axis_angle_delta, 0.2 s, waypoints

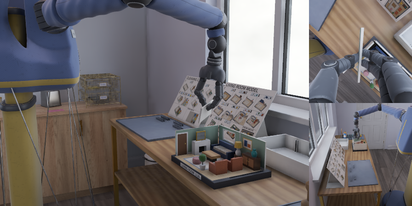R 715 -450 230, -8 16 -98, 77 -62 -17, 0, tips 0 -13 176, 15 10 178, -15 10 178. Base. Camera 196 -1858 508, 19 96 -18, 98 -20 -2

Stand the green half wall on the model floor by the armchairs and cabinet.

position: 0.3 -12.4 0.1; rotation: 0.18 0.11 -0.98 14.3; thumb: 0.0 2.0 -1.0; index: 0.0 -1.5 -0.7; middle: 0.0 -1.5 -0.7
base: 0.0 0.0 0.0
